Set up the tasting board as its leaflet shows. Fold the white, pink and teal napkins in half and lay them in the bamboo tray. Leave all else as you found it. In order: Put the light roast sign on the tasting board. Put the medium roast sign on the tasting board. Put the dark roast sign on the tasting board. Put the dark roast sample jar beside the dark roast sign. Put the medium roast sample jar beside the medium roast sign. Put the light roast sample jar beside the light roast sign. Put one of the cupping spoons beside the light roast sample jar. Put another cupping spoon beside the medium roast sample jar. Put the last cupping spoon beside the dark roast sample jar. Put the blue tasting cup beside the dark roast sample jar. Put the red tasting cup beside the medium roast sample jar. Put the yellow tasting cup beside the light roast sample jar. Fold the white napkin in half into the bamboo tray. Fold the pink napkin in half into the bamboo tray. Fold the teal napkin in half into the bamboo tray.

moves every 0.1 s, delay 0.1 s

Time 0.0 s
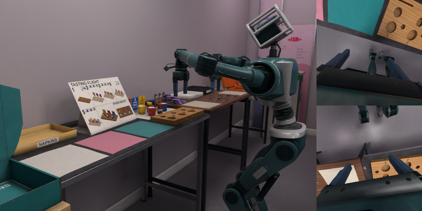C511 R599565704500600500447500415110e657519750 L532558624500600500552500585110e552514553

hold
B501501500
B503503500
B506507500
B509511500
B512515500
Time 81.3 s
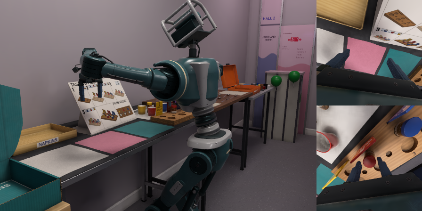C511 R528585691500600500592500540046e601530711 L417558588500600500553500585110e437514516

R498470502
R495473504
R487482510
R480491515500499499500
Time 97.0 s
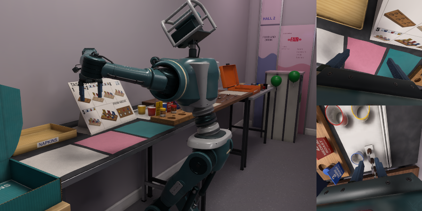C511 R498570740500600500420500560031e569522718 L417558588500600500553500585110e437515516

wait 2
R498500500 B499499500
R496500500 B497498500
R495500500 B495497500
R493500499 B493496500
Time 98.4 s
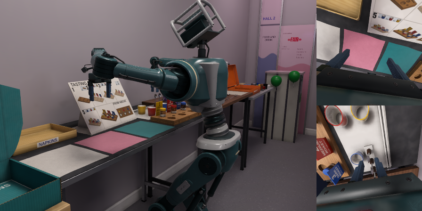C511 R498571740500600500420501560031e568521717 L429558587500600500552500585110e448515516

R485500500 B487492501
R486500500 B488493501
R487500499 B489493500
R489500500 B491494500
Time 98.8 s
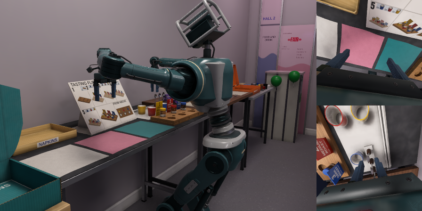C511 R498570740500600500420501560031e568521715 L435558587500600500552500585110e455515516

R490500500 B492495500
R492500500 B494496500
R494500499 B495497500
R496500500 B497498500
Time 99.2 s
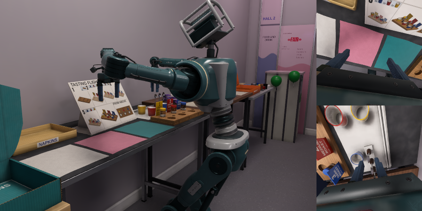C511 R498570740500600500420501560031e568521714 L439558587500600500552500585110e459515516

hold
hold
hold
hold
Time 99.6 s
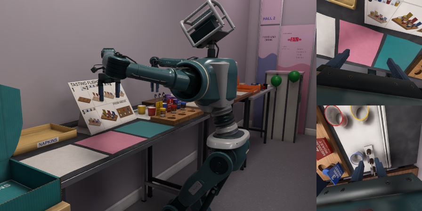C511 R497570740500600500420500560031e567521714 L440558587500600500552500585110e460515516

hold
R500501500
R501503500500499500500
R502507500
R503509500500498500500
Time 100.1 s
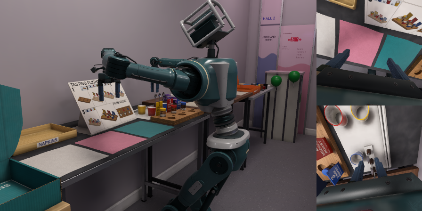C511 R498571740500600500419500559031e568521714 L440558587500600500552500585110e460515516

R502512501
R501515501500499500500
R501517500
R501517500
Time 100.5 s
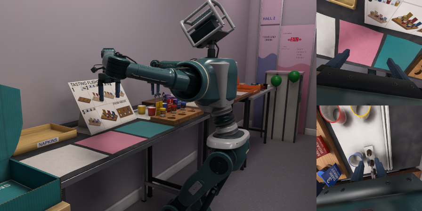C511 R498577740500600500418500558031e569524715 L440558587500600500552500585110e460515516

R500517500
R500516500
R500516499
R500517500
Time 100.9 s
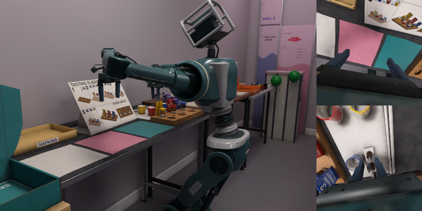C511 R499584740500600500418500558031e569527715 L440558587500600500552500585110e460515516

R500517500
R500516500
R500513500
R500510500
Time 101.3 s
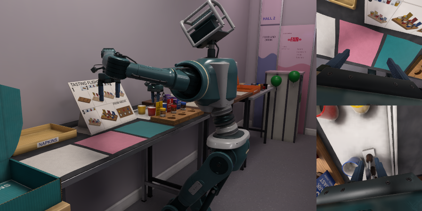C511 R499591740500600500418500558031e569530715 L440558587500600500552500585110e460515516

R500507500
R500504500
hold
hold
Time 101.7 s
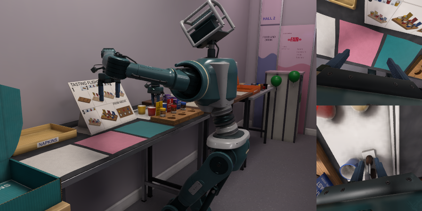C511 R499594740500600500418500558031e569531715 L440558587500600500552500585110e460515516

hold
R499500500500500501495
hold
R500500500500500500495
hold
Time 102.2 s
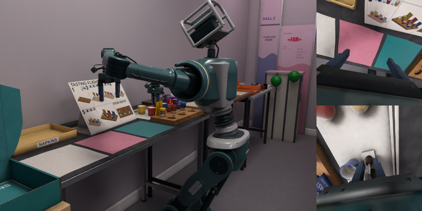C511 R499594740500600500418500558026e569531715 L440558587500600500552500585110e460515516

R500500500500500500495
hold
R500500500500500500495
hold
R500500500500500500495
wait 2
R500497500
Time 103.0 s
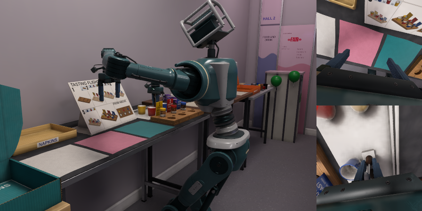C511 R499594740500600500418500558019e569531715 L440558587500600500552500585110e460515516

R500494500
R500488500
R500482500
R500475500
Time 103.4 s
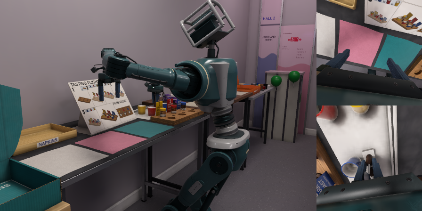C511 R499590740500600500418500558019e569530715 L440558587500600500552500585110e460515516

R501471500
R500469500
R500468500
R500468500
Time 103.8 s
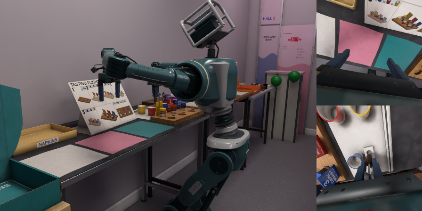C511 R499578740500600500418500558019e570525715 L440558587500600500552500585110e460515516

R500468499
R502472496
R504477491
R507485483
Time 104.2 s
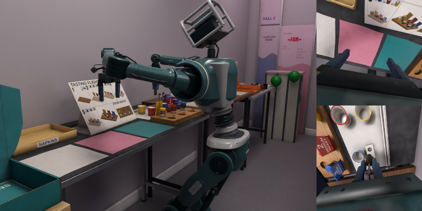C511 R499565739500600500418500558019e569520714 L440558587500600500552500585110e460515516

R510492476e516495504
R512498473e518496504
R513500471500501499500
R513500470
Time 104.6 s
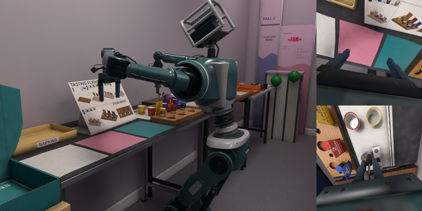C511 R503562728500600501418499558019e576518716 L440558587500600500552500585110e460514516

R512500470
R513500470
R513500470499500500500
R513500470
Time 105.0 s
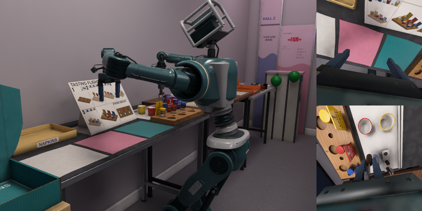C511 R509562715500600501419500558019e582518717 L440558587500600500552500585110e460515516

R512500470
R512500470
R513500471499501499500
R513500470
